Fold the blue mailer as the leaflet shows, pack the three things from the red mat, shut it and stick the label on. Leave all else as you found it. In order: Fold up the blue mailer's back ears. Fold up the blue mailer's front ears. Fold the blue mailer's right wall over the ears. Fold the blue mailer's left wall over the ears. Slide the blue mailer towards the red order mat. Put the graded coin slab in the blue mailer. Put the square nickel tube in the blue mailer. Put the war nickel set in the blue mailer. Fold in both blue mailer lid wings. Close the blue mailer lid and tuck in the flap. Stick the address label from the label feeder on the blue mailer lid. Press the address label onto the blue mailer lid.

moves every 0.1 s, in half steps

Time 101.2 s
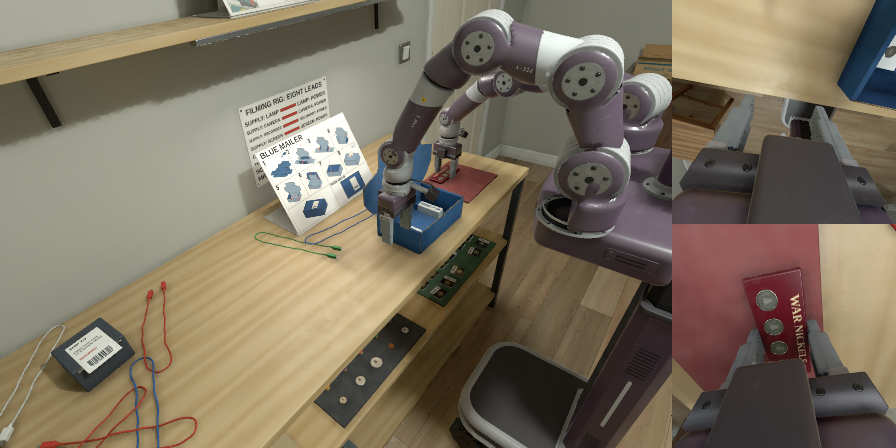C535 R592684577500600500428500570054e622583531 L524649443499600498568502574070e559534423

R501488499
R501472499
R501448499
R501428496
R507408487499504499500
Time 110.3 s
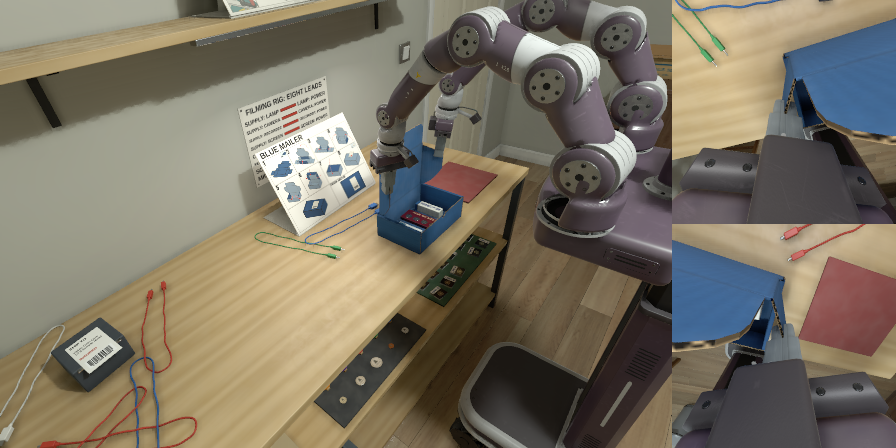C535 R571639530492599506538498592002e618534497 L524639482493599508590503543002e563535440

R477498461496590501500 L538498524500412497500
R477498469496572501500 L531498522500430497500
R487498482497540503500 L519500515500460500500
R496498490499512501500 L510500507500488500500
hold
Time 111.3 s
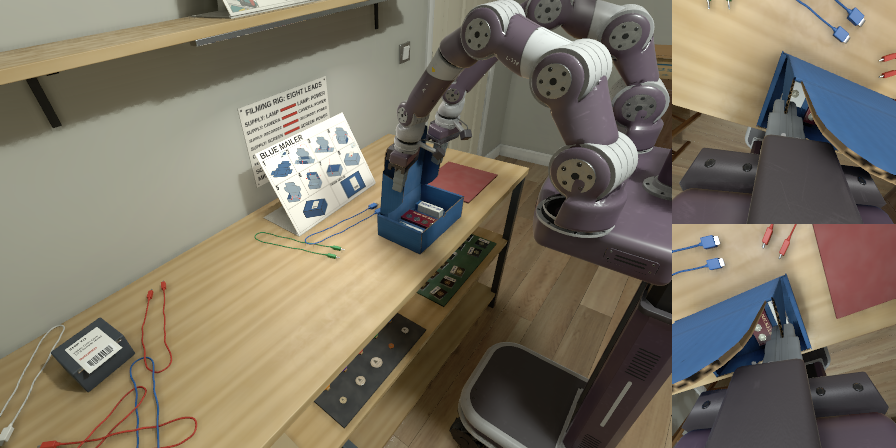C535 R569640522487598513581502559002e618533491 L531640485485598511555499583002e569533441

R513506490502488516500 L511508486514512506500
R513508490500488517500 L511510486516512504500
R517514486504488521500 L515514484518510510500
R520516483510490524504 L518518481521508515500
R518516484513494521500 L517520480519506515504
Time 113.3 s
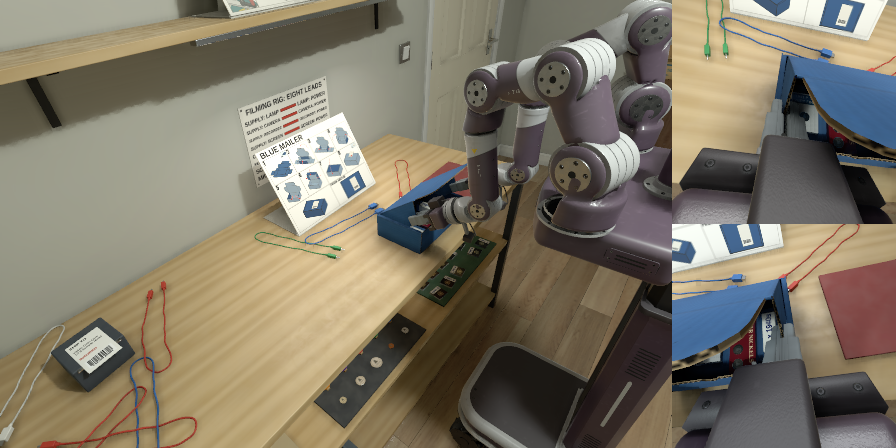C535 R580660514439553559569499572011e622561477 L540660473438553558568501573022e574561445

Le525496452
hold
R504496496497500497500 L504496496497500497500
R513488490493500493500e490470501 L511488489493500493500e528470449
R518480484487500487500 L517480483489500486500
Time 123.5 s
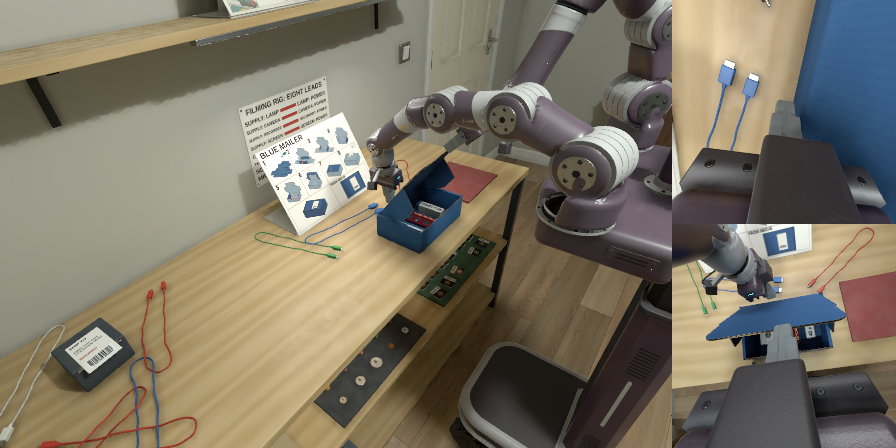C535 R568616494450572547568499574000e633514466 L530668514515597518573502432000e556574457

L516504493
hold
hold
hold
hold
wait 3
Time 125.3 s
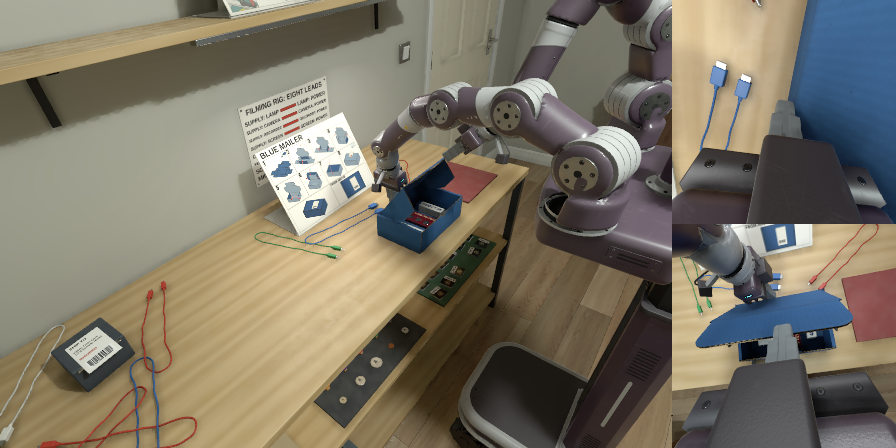C535 R568623494449572547568499574000e627520466 L532669513513597518573503432000e557573457

R511550491496502496500 L504498499487500510500
R507554493491500492500 L506498497485502510500
R503554497491500489500 L506500497485502510500
R500552500491500489500 L507500499486500511500
R496548504490500490500 L506500497487500510500
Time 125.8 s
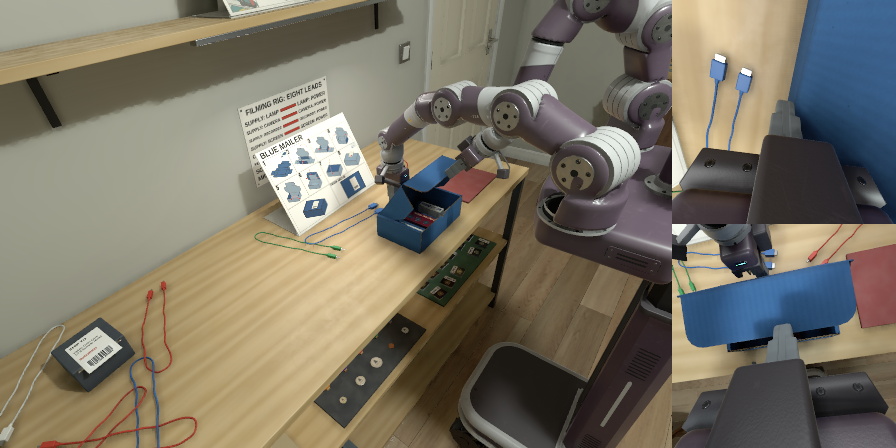C535 R570637493455578543568499573000e620527466 L531669513503600506573502432000e561573461

R493544507490500490500 L506498497489500509500
R490536510 L506486497
R487528513497500497500 L507470496499500501500
R487522513 L517448483
R489516511 L528436469
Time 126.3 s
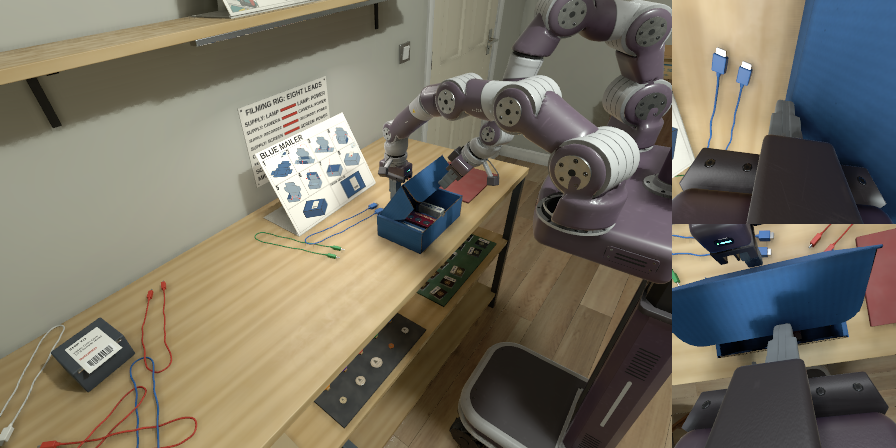C535 R567646496459582539568499573000e614533470 L533663511498600501573502432000e564567461

R493512507 L532434464
R494508506 L531442469
R500512500 L528464474
R506520494 L522488477
R508524491 L518504481
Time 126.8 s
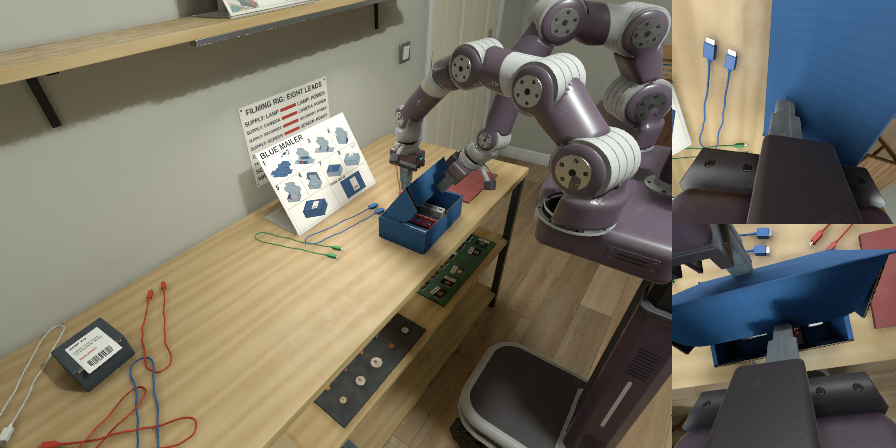C535 R566650496459582539568499573000e611537471 L540652504498600502573503432000e568551456

R510526490 L514508486
R513530490 L513514487
R513534490 L513516487
R511536489 L513518487
R511538489 L511520489
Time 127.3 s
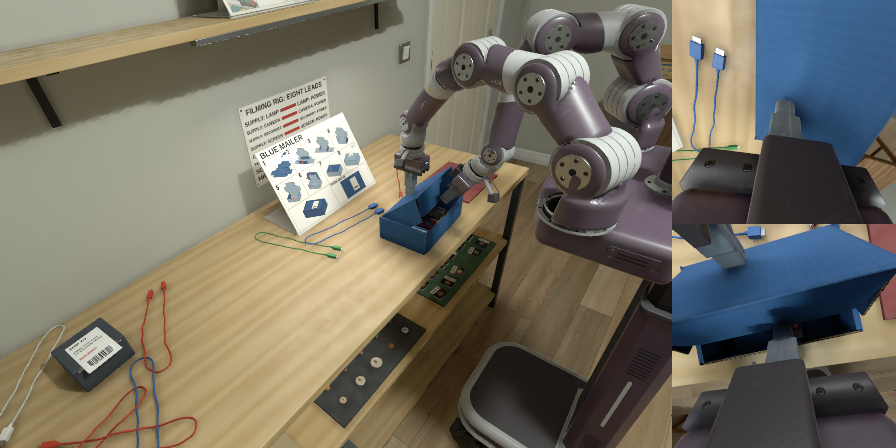C535 R569659494459582539568499573000e608544469 L543655501498600502573502432000e569551456

R510532490 L510520490
R508522491 L507520490
R508514491 L506520491
R508510491 L506520491
R506506494 L503514494
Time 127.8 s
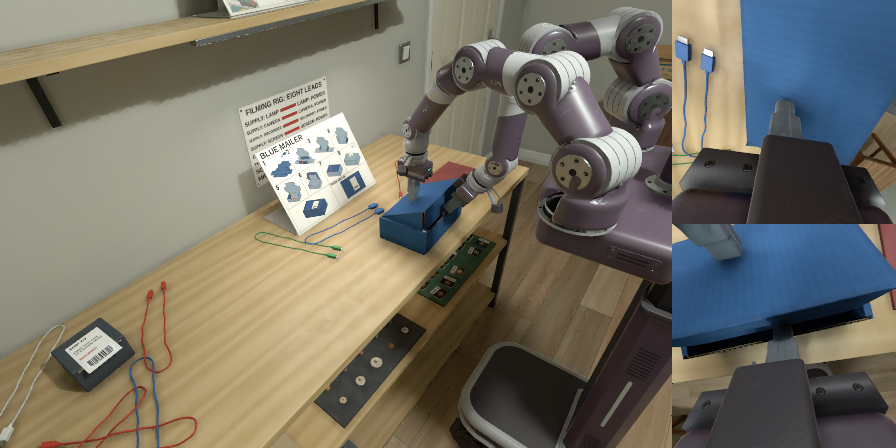C535 R572665491459582539568499573000e607550467 L545659500499600502573502432000e570552456

hold
hold
L500504497
R501494501499498501500 L501506496
R514482508487488507500 L506512489500494500500
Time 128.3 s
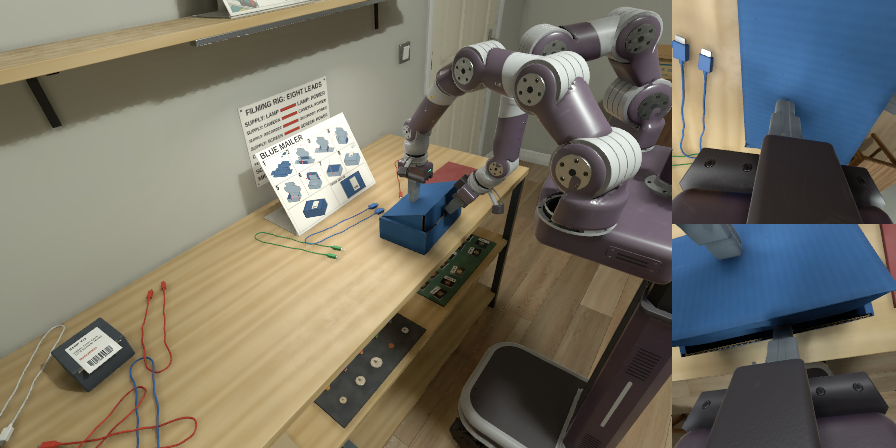C535 R572665491458582538568500574000e607550468 L545659499499600501573502432000e570553456

R534470517477476509500 L510518482499488501500
R547460529489474500500 L513520484
R546454539508474491500 L510522490
R526462542514468486500 L504520493
R507474544511462483500 L503518494
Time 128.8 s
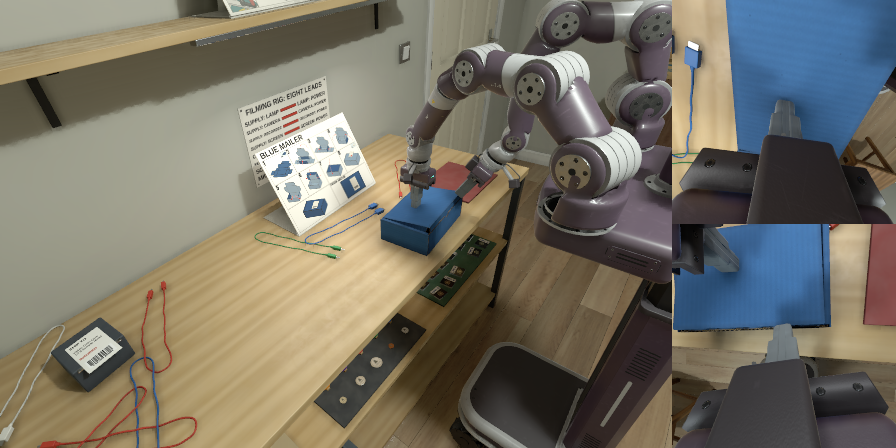C535 R581656499453585523547502588000e620539481 L547664497498600501576502436000e570554457

R496484547513460479500 L501516496
R492486545514462477500 L501512496
R489486543514462474500 L501508496
R488486541513462473500 L501500496
R489488543510460473500 L501478496
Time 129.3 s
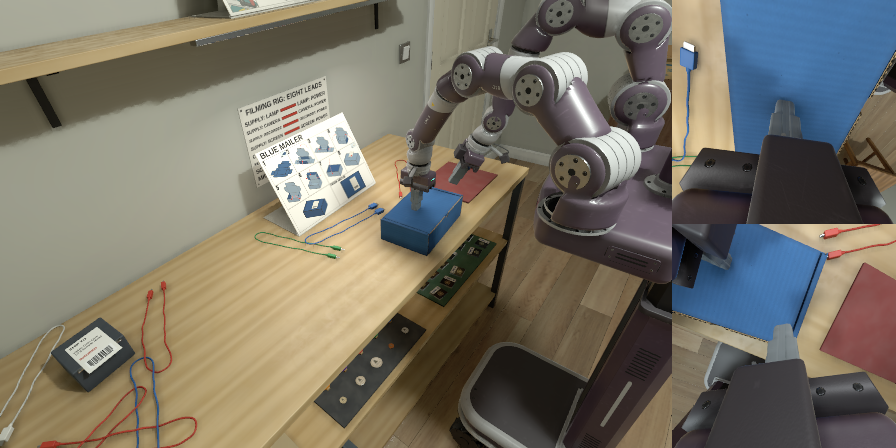C535 R579653511465592518510485598000e621535489 L547666497498600501576502436000e570556457

R489488543508460474500 L496454496500500500534
R490486544507458476500e496506521 L476440482506498506500
R492486548504456476500 L453440465510498513500
R492486545498454479500 L433462448514498517500
R490486544496454482500 L419486440519498518500
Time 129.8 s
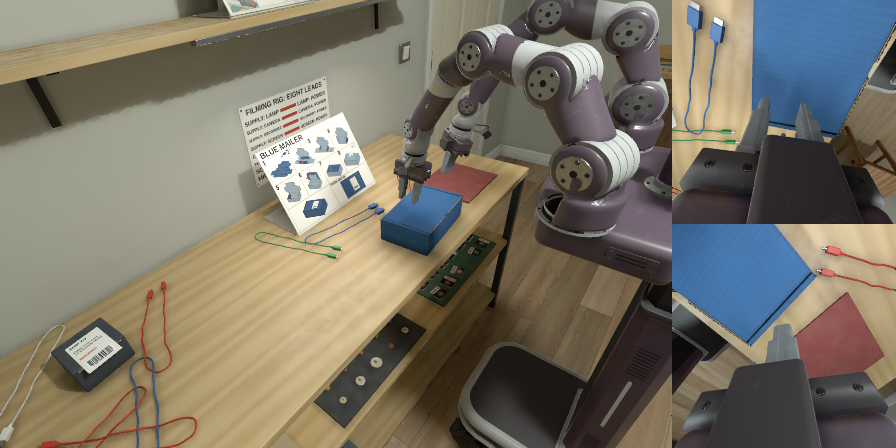C535 R576649524481598510466484593000e620536496 L538653490490599508577513437034e568544448

R488488544494454483500 L413498437521498518500
R490488544496456484500 L413498434520498520500
R493488541497460486500 L413498434519498524500
R495490534501466487500 L415496436516496527500
R496492524503476489500 L422496440512496525500
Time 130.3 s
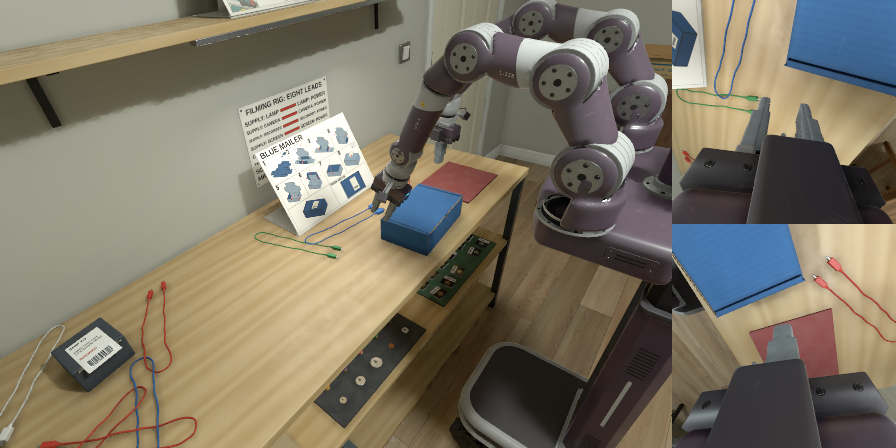C535 R573647535494600501432495573000e616541503 L515653473471592525573538443034e559541434

R497494517503484491500 L426496444509496525500
R499496513501490496500 L425496443509494525500
R500498506501494499500 L417496436509490528500
L423496438506490525500
L442496454504492521500
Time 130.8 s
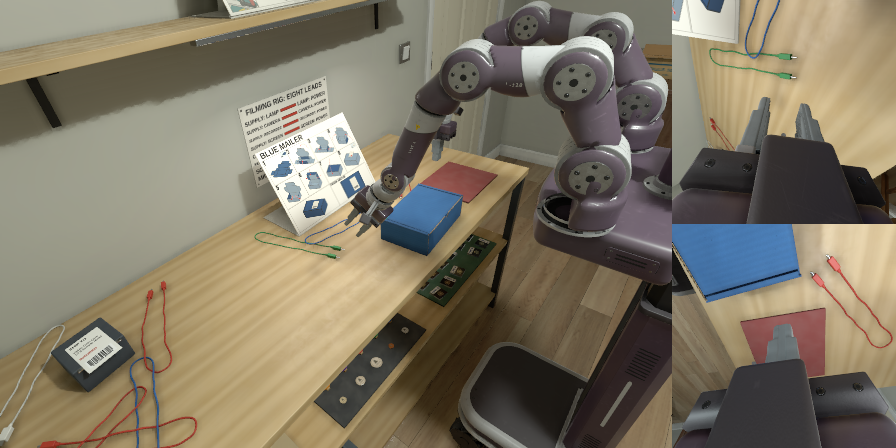C535 R572646538498600502425498566000e615543505 L495653458450582530565558451034e554546424

L459496468503494517500
L464496471502494513500
L466496472502494513500
L454496464503492517500
L436496448503488523500
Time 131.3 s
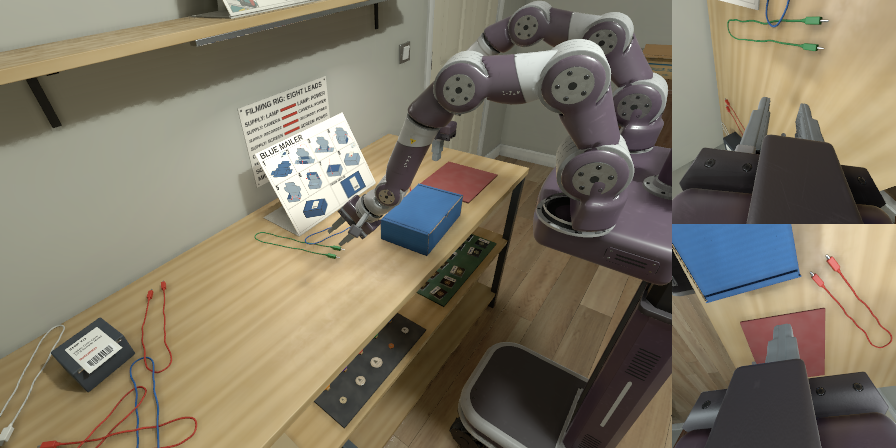C535 R572646538498600502425498566000e615543505 L483652449438573528559567456034e550550419

L422496437506486525500
L417494433510488527500
L417492433513490527500
L417492433514492525500
L423494436514494523500
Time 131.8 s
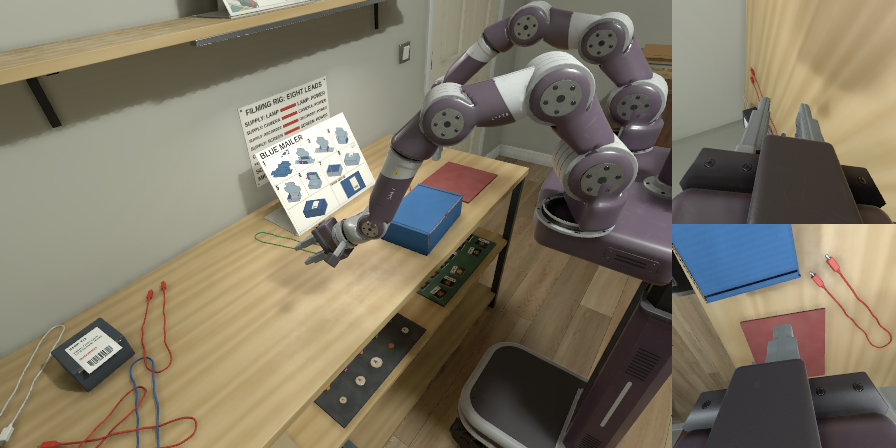C535 R572646538498600502425497566000e615543505 L461651432421554527546583468034e541560409

L430494443513494521500
L440492452517506520500
L456490465526530514500
L476494476525538505500
L494500486516524501500
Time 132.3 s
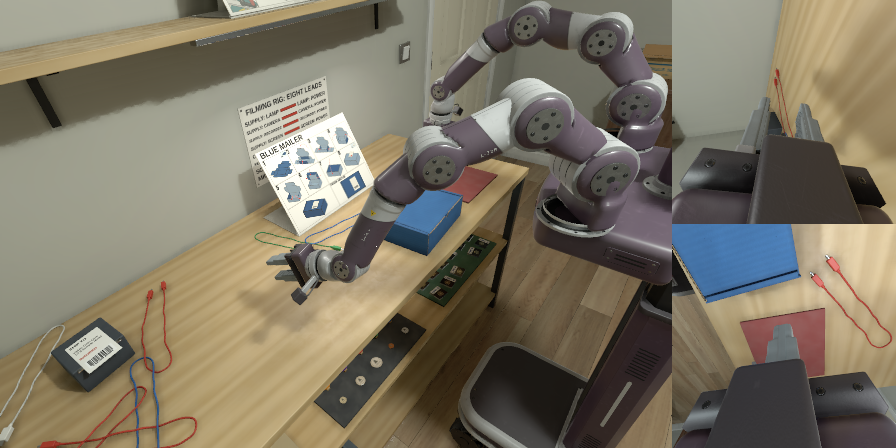C535 R572646538498600502425497566000e615543505 L446650420420537548531593479034e533573394

hold
hold
hold
hold
hold
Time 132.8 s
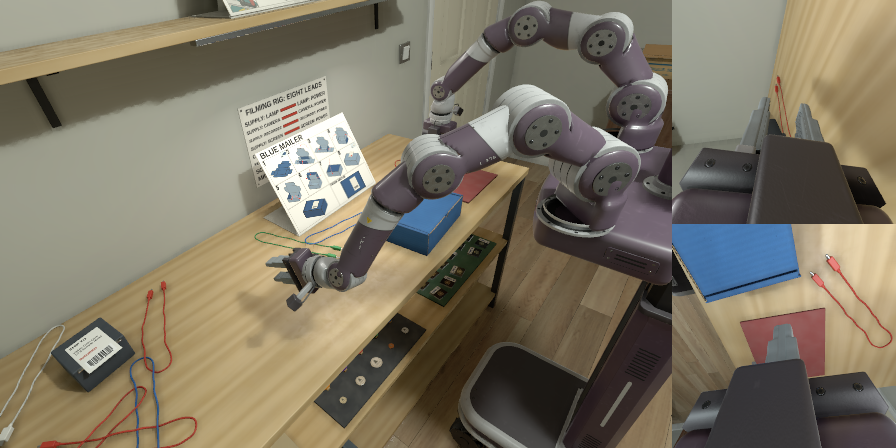C535 R572646538498600502425498566000e615543505 L446650420422536551529593480034e533574392

hold
hold
hold
R506500503 L503496503
L503496503
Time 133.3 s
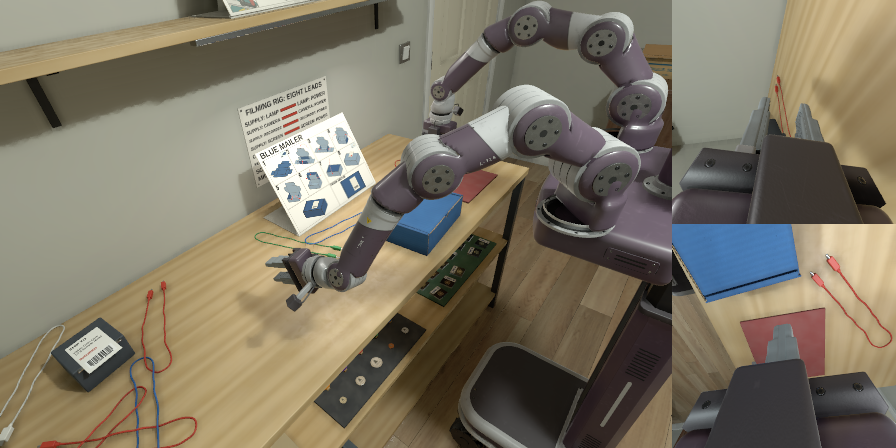C535 R573646538498600502425498566000e615543505 L446650420422536551529593480034e533574392

Le533522504
hold
Le533522501
Le533522501
Le533522501
Le533522501
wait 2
L503496500
R503496500
Re503504497 Le501500501
Re504510496 L503494500e504500501
Re508514494 L503494500e507502501
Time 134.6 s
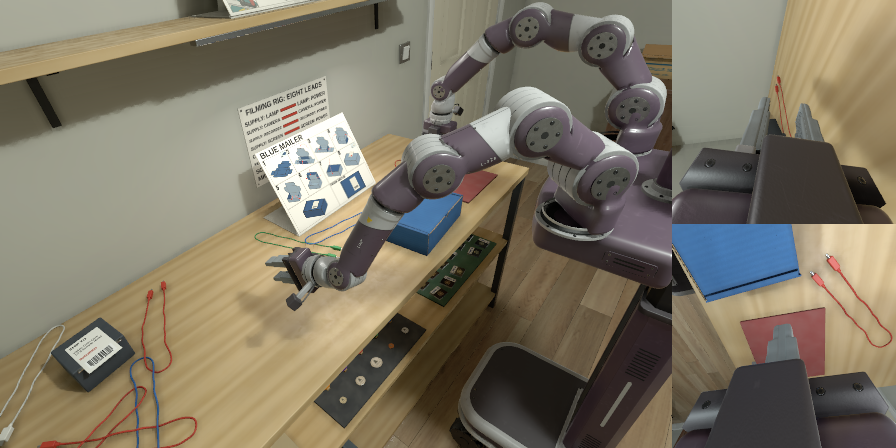C535 R573646538498600502425497566000e616544504 L446650420422535551529594480034e533574392

Re508516494 Le507504501
Re508516494 Le506506500
Re507514496 Le504504501
Re506512497 Le504504501
Re504510499 Le504504501
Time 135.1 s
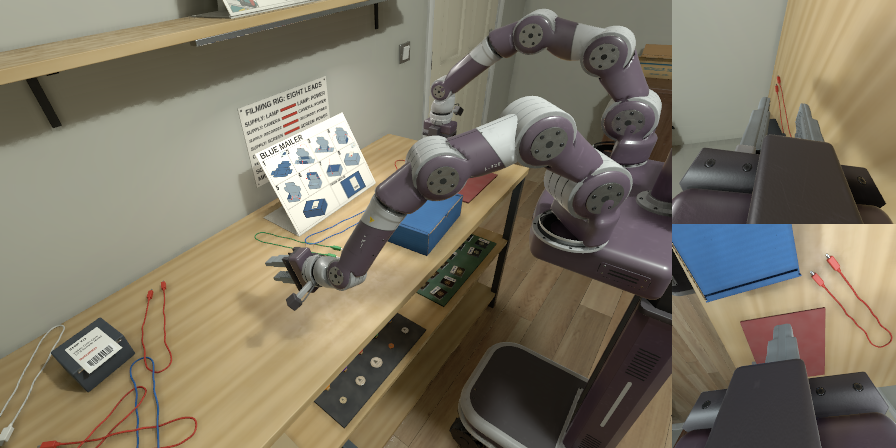C535 R573646538498600502425497566000e618548503 L446650420422536551530593480034e535575392

Re504510499 L503498500e503504500
Re504510499 Le503504500
Re504510499 Le503504500
Re501508499 Le501504501
R503500500e501506499 Le501504501
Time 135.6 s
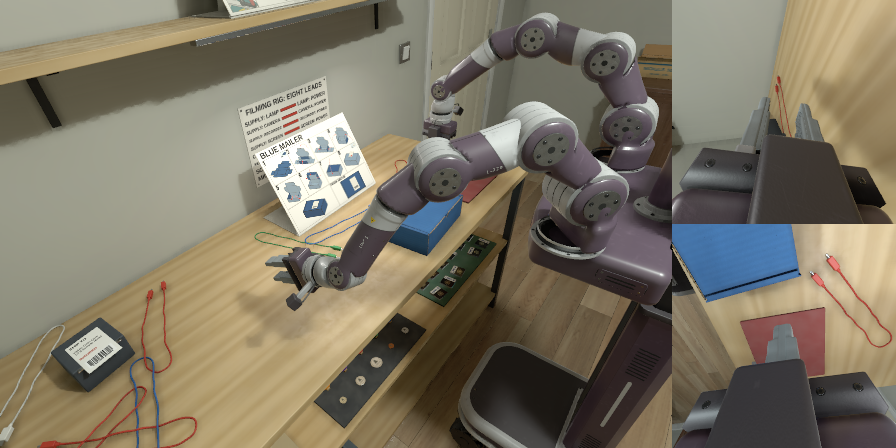C535 R573646539498600502425497566000e619550502 L446650420422535551529593480034e536576392

Re500506500 Le501504501
Re500506500 L503500500e501504501
Re500506500 Le501504501
Re501506499 Le501502501
Re501506499 Le501502501
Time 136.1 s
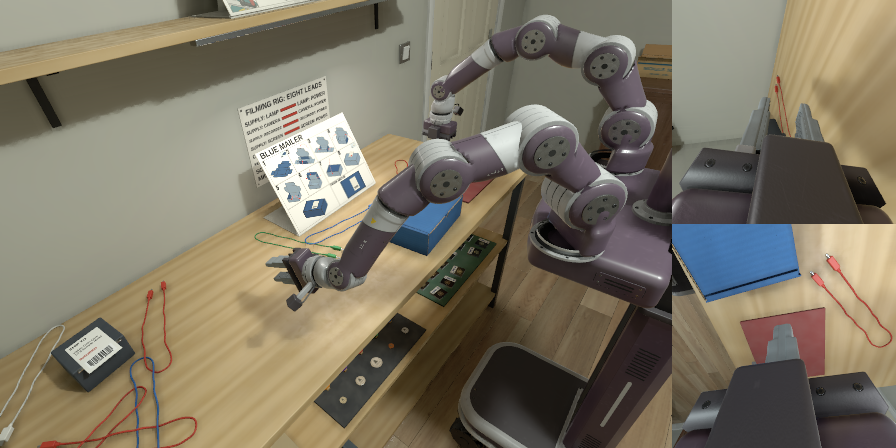C535 R573646538498600502425497566000e619551501 L446650420422536551530593480034e536577392

Re501506499 Le501502501
hold
hold
B501503500
B502510500
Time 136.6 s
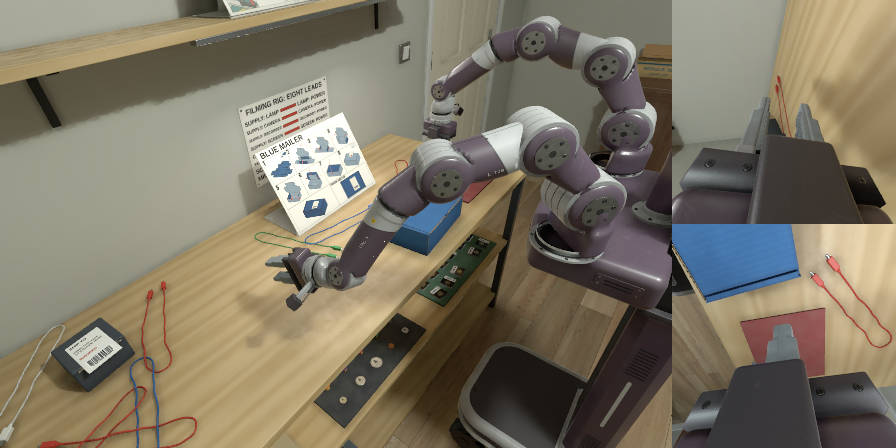C535 R572646538498600502425497566000e619551501 L446650419422535551529594480034e536577392

L500498500 B504519499
B506529499
B507539499
B509547498
B511553498
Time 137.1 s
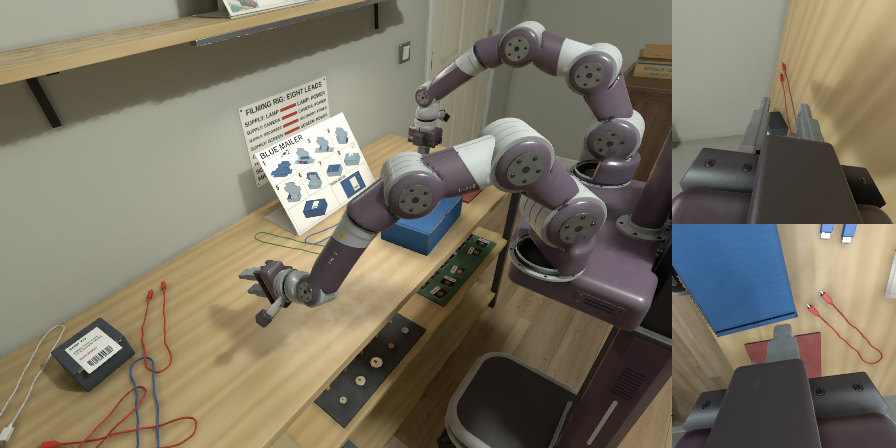C535 R557646526498600502426497567000e605551491 L429650409422535551529594480034e522577382

B512559498
B513563497
B513566497
B513567498
B513567498
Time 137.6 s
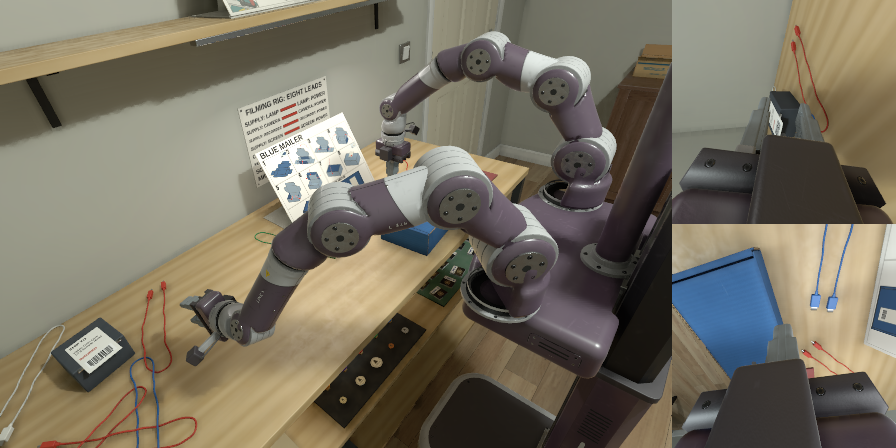C535 R528646506498600502426498567000e578551470 L400650389422536552529593480034e493577363

B513565497
B512561497
B511556498
B510550499
B509543499
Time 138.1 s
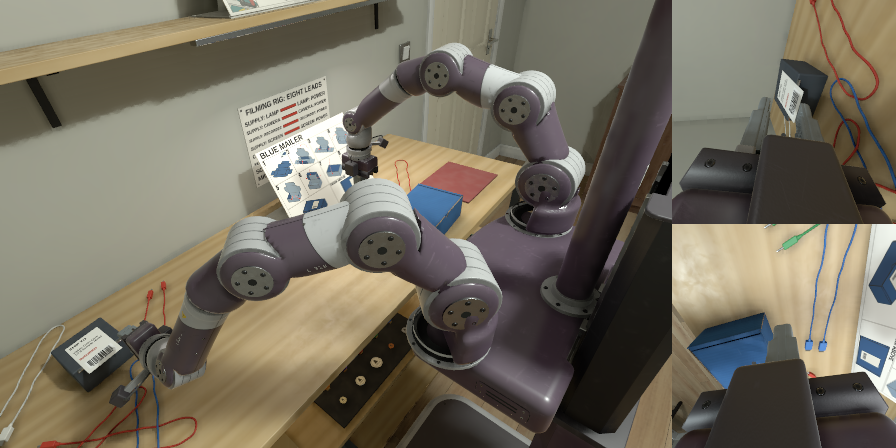C535 R504646488499600502427498568000e552551451 L375650372423536553529593480034e466577345

B507534498
B505525499
B503515500
B501506500
hold
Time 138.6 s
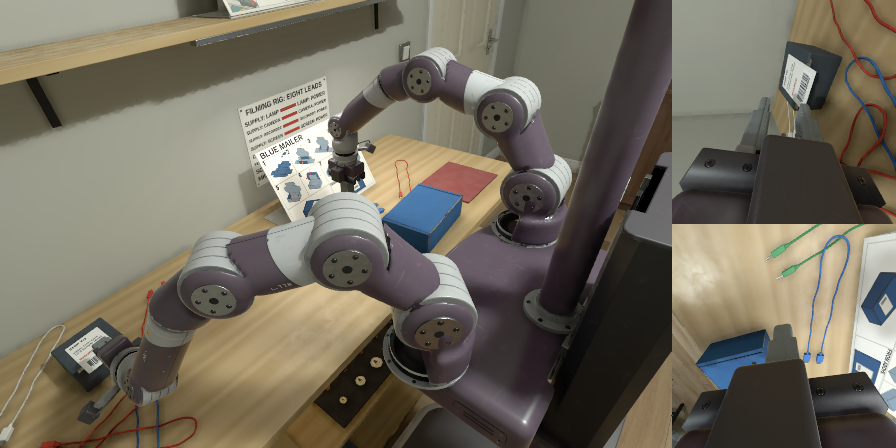C535 R496646483498600502427498568000e543551445 L367650367423536553529593479034e457576338

hold
hold
hold
Re503508497 L494516500504500507496
L492532503510500513500
